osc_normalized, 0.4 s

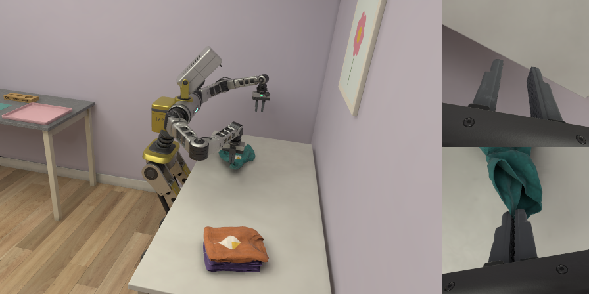R 358 -145 886, -4 24 -97, 100 1 -4, 2. L 445 427 1002, 0 -1 -100, -96 -28 0, 29. Base. Camera 530 -1844 1735, -13 90 -41, 98 18 8

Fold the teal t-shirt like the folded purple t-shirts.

[-0.043, 0.165, 0.243, -0.078, 0.110, -0.175, 0.90, 0.000, 0.000, 0.000, 0.000, 0.000, 0.000, 0.47, 0.000, 0.000, 0.000]
